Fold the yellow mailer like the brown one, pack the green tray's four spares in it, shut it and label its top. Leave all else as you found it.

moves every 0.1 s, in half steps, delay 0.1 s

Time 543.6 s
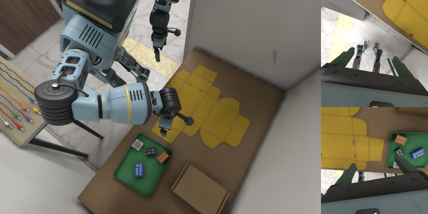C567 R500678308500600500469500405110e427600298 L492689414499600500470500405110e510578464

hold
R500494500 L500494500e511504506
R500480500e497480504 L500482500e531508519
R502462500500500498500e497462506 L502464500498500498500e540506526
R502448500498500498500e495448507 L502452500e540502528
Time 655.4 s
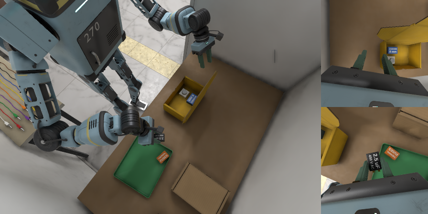C567 R491693298544589491493493401033e392658292 L550679384528587459426491433045e491670456

R521496523502536488500
R517498521502536490500
R519498521502536490500
R524500528501534492500
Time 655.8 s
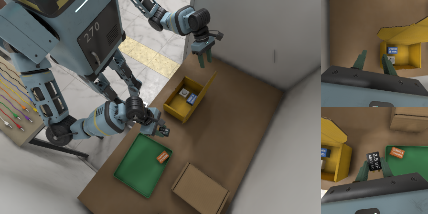C567 R496692303547586479466495406033e397664299 L550679384528587459426491433045e491670456

R529500537501530494500
R546498556501522494500
R560500572501516496500
R568500581502512500500
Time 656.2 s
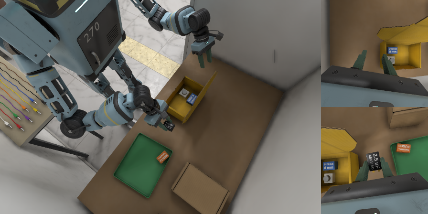C567 R504692313546584470448498415033e410669310 L550679384528587459426491433045e491670456

R568502581504510503500e586496560
R567504579509508507500e584486559
R564510572512508512500e583478563
R553514561517504521500
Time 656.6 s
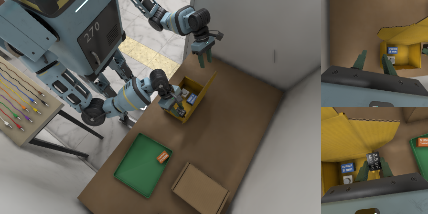C567 R518693330540587471441500419033e428666323 L550679384528587459426491433045e491670456

R538520544518500525500
R519512523514500516500
R505504509
hold
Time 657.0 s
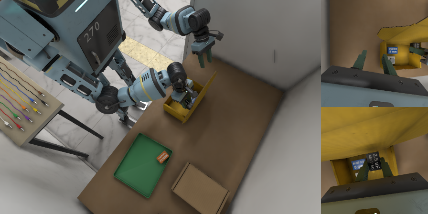C567 R525696338527594480440500420033e437662330 L550679384528587459426491433045e490670456

hold
R498528500
R498556500
R496572497
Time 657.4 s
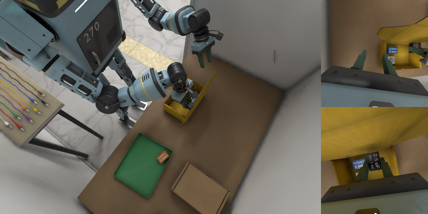C567 R525700338527594480440500420033e436663330 L550679384528587458426491433045e490670456

R498570498
R500560500
R500544502500500500512
R500524500
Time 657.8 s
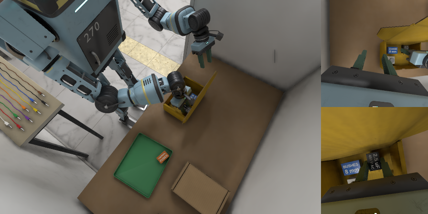C567 R525714338528594480440500420034e434666333 L550679384528587459426491433045e491670456

hold
hold
hold
hold
R500464500
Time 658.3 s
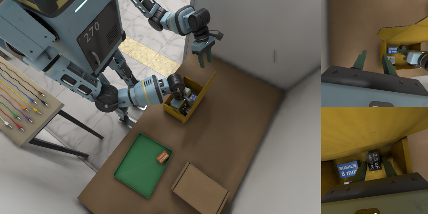C567 R524716338528594480440500420045e434666333 L550679384528587458426491433045e490670456

R500430500
R499410496498500498500e508484477
R492414489495500493500
R484426475488500484500
